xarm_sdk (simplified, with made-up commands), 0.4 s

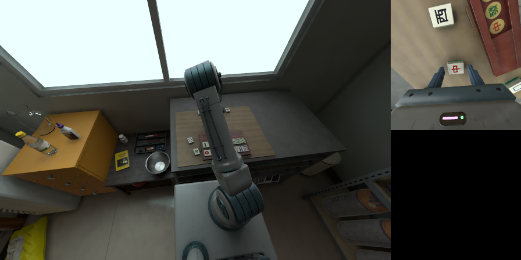R 590 -11 39, 0 1 -100, -93 38 0, 56. Base. Camera -2 142 736, 61 -7 -79, -11 -99 0
arm.set_servo_cartesian([589.6, -11.2, 39.0, 179.7, 0.4, -112.3])
arm.set_gripper_position(435)
base.move(0.0, 0.0, 0.0)

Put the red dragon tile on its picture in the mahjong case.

arm.set_servo_cartesian([589.7, -11.5, 33.3, 179.8, 0.4, -112.3])
arm.set_gripper_position(223)
base.move(-0.1, 0.0, 0.0)
